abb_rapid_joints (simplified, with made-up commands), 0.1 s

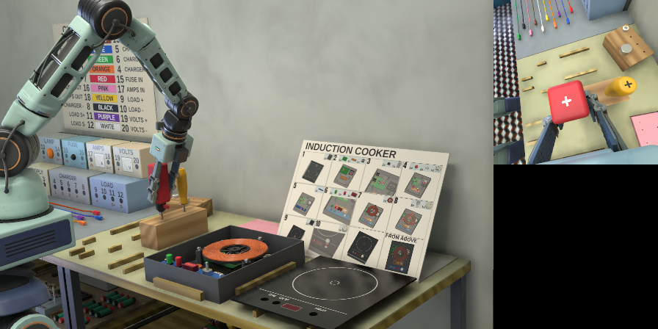R joints 45 36 43 113 2 42 -98, 469 37 145, 0 43 -91, 100 -2 0, 41. Torso joints 377. Base. Camera -723 -1419 613, 71 67 -21, 67 -74 -7
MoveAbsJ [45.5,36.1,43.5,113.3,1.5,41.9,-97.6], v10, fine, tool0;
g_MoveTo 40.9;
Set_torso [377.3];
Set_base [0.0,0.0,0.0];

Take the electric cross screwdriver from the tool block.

MoveAbsJ [46.5,34.0,44.8,113.0,2.6,44.2,-97.5], v100, fine, tool0;
g_MoveTo 27.9;
